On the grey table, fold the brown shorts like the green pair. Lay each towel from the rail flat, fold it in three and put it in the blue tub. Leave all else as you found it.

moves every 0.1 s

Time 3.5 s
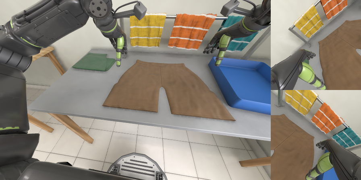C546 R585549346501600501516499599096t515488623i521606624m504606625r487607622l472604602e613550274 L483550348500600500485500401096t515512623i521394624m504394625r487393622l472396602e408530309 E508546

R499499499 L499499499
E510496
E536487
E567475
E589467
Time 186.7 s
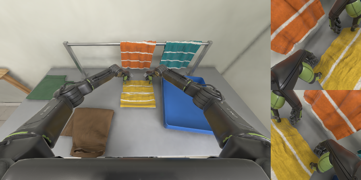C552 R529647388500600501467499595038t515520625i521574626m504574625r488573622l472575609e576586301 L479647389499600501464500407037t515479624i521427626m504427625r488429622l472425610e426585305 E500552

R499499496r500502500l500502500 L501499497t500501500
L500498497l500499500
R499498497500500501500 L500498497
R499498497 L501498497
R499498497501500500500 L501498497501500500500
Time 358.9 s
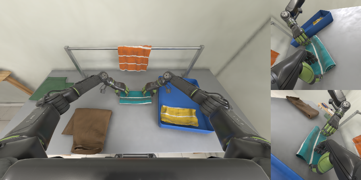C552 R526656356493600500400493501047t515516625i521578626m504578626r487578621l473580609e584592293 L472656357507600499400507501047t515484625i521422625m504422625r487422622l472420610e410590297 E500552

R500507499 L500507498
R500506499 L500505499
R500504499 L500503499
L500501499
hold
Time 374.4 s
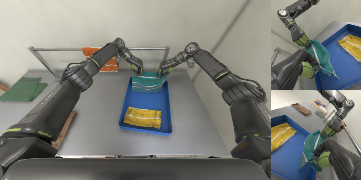C552 R546612365495600501401495514000t517544622i522559626m505557626r487551621l473553610e597573295 L501612372505600499401505514000t516456621i519441626m504443625r487448622l472446610e440566313 E500552

hold
hold
hold
R498498499
hold
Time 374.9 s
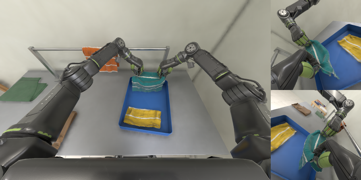C552 R546612365495600501401495514000t517544622i522559626m505557626r487551621l473553610e597573295 L502612372505600499401505513000t516456621i519441626m504443625r487448622l472446610e440566313 E500552

hold
hold
R499502497 L498502497
R499505497 L498505496
R499508496 L498508495
R498510494 L498511493e496504499
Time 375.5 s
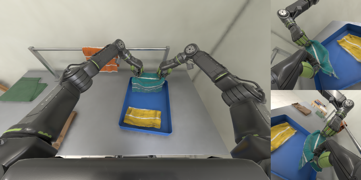C552 R546615365495600501401495514000t517544622i522559626m505557626r487551621l473553610e597574294 L501615371505600499401505513000t516456621i519441626m504443625r487448622l472446610e439568312 E500552

R498512492 L498512491
R498512491 L498512491
R498512488 L498512488
R498511487 L497511486
R498510486 L497510485
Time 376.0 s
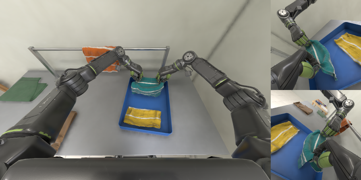C552 R545622360495600501401495514000t517544622i522559626m505557626r487551621l473553610e600578290 L501622366505600499401505514000t516456621i519441626m504443625r487448622l472446610e433572311 E500552

R498509485 L497510486
R497510486 L497510486
R498511487 L497511487
R498512489 L497512488
R498513490 L498513489
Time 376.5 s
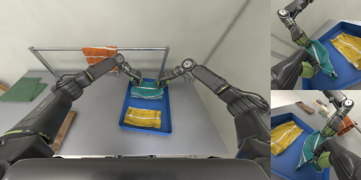C552 R544628353495600501401495514000t517544622i522559626m505557626r487551621l473553610e603581285 L500629360505600499401505513000t516456621i519441626m504443625r487448622l472446610e426578308 E500552

R498513490e502503496 L498513490
R498513490 L498513490
R498514490 L498514491
R498514491 L498514491
R498514492 L498514491
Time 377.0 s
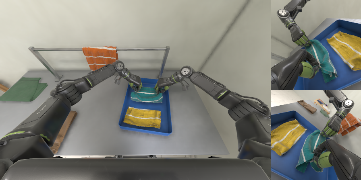C552 R544637349495600501401495514000t517544622i522559626m505557626r487551621l473553610e605584282 L499637355505600499401505514000t516456621i519441626m504443625r487448622l472446610e424583306 E500552

R498514492 L498514492
R499514491 L498514492
R499513492 L498513492
R498513493 L498513492e499505498
R498511494 L499512494e501504499
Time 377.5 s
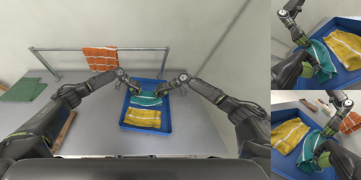C552 R543645345495600501401495514000t517544622i522559626m505557626r487551621l473553610e605588280 L498645351505600499401505513000t516456621i519441626m504443625r487448622l472446610e422587304 E500552

R499509495 L499509496
R499506496 L499506496
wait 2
R499499499
hold
L499499499
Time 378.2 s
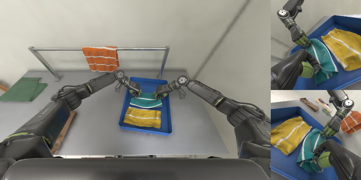C552 R543648344495600501401495514000t517544622i522559626m505557626r487551621l473553610e605589279 L498649350505600499401505513000t516456621i519441626m504443625r487448622l472446610e422588303 E500552

hold
hold
L499499499
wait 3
R499500498 L499501499500501500500
R499502497 L499503498
R499504497 L499503498
R499504497 L499503498
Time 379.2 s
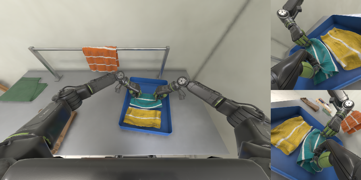C552 R543650343495600501401495514000t517544622i522559626m505557626r487551621l473553610e605589278 L498650350505600499401505514000t516456621i519441626m504443625r487448622l472446610e423589303 E500552

R499504496500501499500 L499504498
R499504497 L499504498
R499504497 L499504498500501501500
R499504497 L499504499
R499504497 L499504499
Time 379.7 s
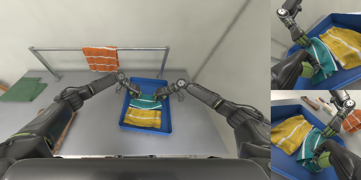C552 R543653342496600501401496515000t517544622i522559626m505558626r487551621l473553610e605590277 L498653350504600499401504515000t516456621i519441626m504443625r487448622l472446610e424590303 E500552

R499504498 L499504498
R499504498500501499500 L499504498501500500500
R499504498 L499505499
R499504498 L499505499
R499504499 L500504499
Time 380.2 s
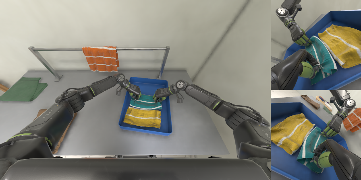C552 R543656341497600501401497516000t517544622i522559626m505558626r487551621l473553610e605592277 L498656349504600500401504515000t516456621i519441626m504443625r487448622l472446610e425591302 E500552

R499504499 L500504499
R500504499 L499504499
R500504499 L499504499
R499503499 L499503499
R499502499 L499502499
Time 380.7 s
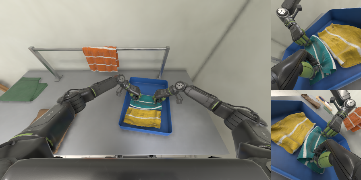C552 R543658342496600501401496516000t517544622i522559626m505557626r487551621l473553610e604593277 L498658350504600500401504515000t516456621i519442626m504443625r487448622l472446610e426592302 E500552

R500498499 L499499499
R500498499
hold
Li501517494
hold
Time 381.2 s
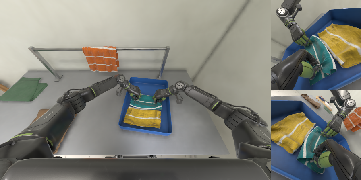C552 R543658341497600501401497516000t517544622i522559626m505557626r487551621l473553610e604593277 L498658350504600500401504515000t517456622i522442626m504443625r487448622l472446610e426592302 E500552

Lt502480491
Lt501481491i498516493
R501499499t500512495i499487495m500493497r500502500l500502500 L497499499t500488495i497511495m500505498r500498500l500498500
R502499499t499498500i499496498m499499498r500507500l499507500 Lt498502500i498503498m500500499r500494500l500494500
R502499498t498490502i499501499m499503499r500508500l500507500 L497500499500501500500t498510502i499498499m500497500r500492499
R502499498t498486502i500504499m500505499r500509500l500506499 L496500499t498514503i500496500m500495501r500492499l500494500
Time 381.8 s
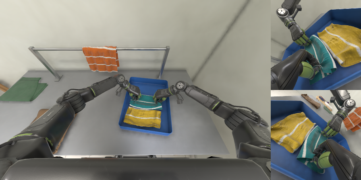C552 R544658341497600501401497516002t516541622i521558625m504558625r487557621l472558609e604592277 L498658350504600500401504516002t516459622i521442625m504442624r487443622l472441610e426592302 E500552

R502499499t498487502i500505500m500505500r500506500l500507500 L496499499t498514503i500495500m500495501r500494500l500494500
R501499499i500505500m500505500r500506500l500507500 L497498499t499509501i500495500m500495500r500495500l500493500
R501499499m500503500 L497498499t500503500m500496500
R501498499t500498500i500503500m500503500r500504500l500505500 L497499500t501502500i500497500m500496500r500496500l500496500
R502498498 L497499500m500498500
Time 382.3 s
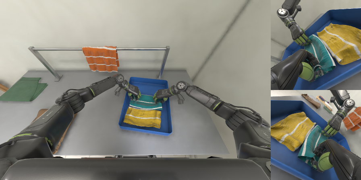C552 R545658341497600501401497516021t515528624i521565625m504565625r487565621l472567609e605592276 L496658350504600500401504516022t515472624i521435625m504434625r487435621l472433610e425592301 E500552

R502499498t500497500i500503500m500503500r500504500l500504500 L498499499t500503500i500497500m500497500r500496500l500496500
R502499499 L497499499m500498500
R502499499t500496500i500504500m500504500r500504500l500504500 L497499499t500504500i500496500m500497500r500496500l500496500
R502498499 L496498499
R502499499t501496500i500504500m500504500r500503500l500504500 L496498499t500504500i500496500m500496500r500496500l501496500
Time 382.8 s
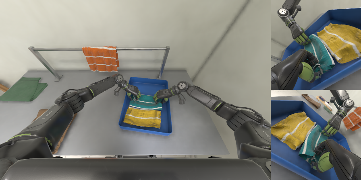C552 R546658341497600501401497516030t515524624i521570625m504570625r487570621l472572609e605592275 L495658350504600500401504516031t515476625i521430625m504430625r487430621l472428610e424592301 E500552

R502499499 L497499499m500497500
R502499498t500496500i500504500m500504500r500504500l500503500 L497499499t500504500i500496500m500496500r500496500l500496500
R502498498r500503500 L496499500500500501500
R501498499t500496500i500504500m500503500r500504500l500504500 Lt500504500i500496500m500497500r500497500l500497500
R500499499 L498499499i500498500m500498500r500498500
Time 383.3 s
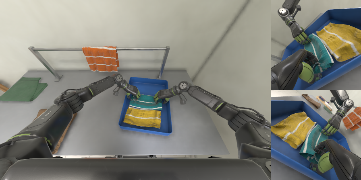C552 R548658340497600501401497516040t515520624i521575625m504575625r487575621l472577609e606592275 L493658350503600499401503516041t515481625i521425625m504425625r487425621l472423610e423592301 E500552

hold
Rt500498500m500501500
Lt501501500
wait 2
Rt500501500r500496500l500495500 L499498499500500500500
R498497499499500496500t500500501i500499500m500499500r500499500l500499500 L500497498501500503500
R497496498498500493500t500501500i500499500m501500500r500496500l501496500 L501496498502500506500t500499500r500505500l500505500
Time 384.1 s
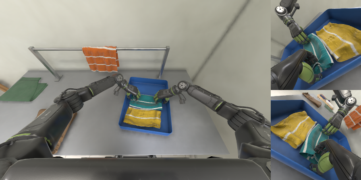C552 R548657340501600500401501516043t515518625i521576625m504576625r487575621l472576609e606591276 L493658350499600500401499516043t515482625i521424625m504424625r487424621l473422610e423591302 E500552

R496496498499500492500t500506499i500497500m500499500r500497500l501497500 L501496498502501508500t500499500i500501500m500501500r500501500l500501500
R497497499499501491500t501511498i500495499m500497499r500496500l500496500 L502496497501501509500i500500501r500504500l500503500
R497497498499501491500t500503500i500499500m500499500l500498500 L502496497501500508500t500494499i500503500m500502500r500503500l500503500
R497497498499500491500t500505500i500497500m500498500r500498500l500498500 L501496498502500508500t500499500i500501500m501500500r500502500l500502500
R497497498499500491500t500498501i500500501m500501501 L500497498502501509500t500493499i500504499m500502499r500503500l500503500
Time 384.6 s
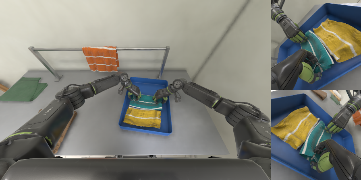C552 R547656340518598497403518517032t515526624i521572625m504574625r487570621l473572609e604589280 L494656349483598503403482517038t515479624i521426625m504425625r487429621l473427610e426587304 E500552

R498497498498500491500t500504499i500497500m500499500r500499500 L500497498501501509500t500501500i500501500m500501500r500501500l500501500
R499497498498500491500t500496500i500499500m500497500r500502500l500502500 L500498498501500508500t500494499i500504500m500502500r500502500l500503500
R499497499499500491500t500498500i500499500m500499500r500499500l500499500 L500498498502500508500t500500501m500504500r500499500l500500499
R499498499499500491500t500502500i500498500r500498500l500498500 L499498498502500509500t500493499i500504499m500502499r500502500l500502500
R499498498499500491500t500501501m500496500r500499500l500499500 L499498498501500509500t500500501i500502500m500504500r500501500l500500499
